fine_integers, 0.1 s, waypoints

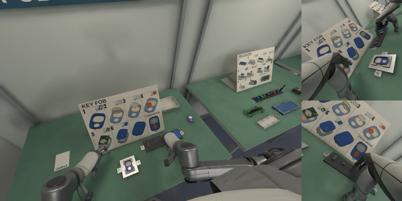R 393 -222 825, 12 0 -99, 99 0 12, 54, tips 11 3 134, 16 99 136, 7 47 80, -11 43 71. L 408 118 864, 17 -12 -98, -80 56 -21, 104, tips 9 10 133, 26 -113 135, 7 -113 135, -10 -43 72. Base. Camera 128 -29 1523, 65 -25 -72, -36 -93 0
39332,-22175,82514,21597,21544,1328,5354,1087,341,13384,1582,9907,13562,705,4722,8001,-1064,4348,7094,40837,11796,86449,-13986,26898,-2787,10370,873,1018,13299,2602,-11257,13483,677,-11279,13489,-1047,-4321,7158,0,0,0

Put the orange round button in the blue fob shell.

39619,-22154,83046,21628,21577,1265,5341,1091,384,13412,1590,9873,13569,702,4754,7926,-1065,4336,7064,40807,11839,86415,-13973,26927,-2737,10370,877,986,13311,2614,-11245,13478,682,-11263,13491,-1045,-4321,7149,60,42,-9
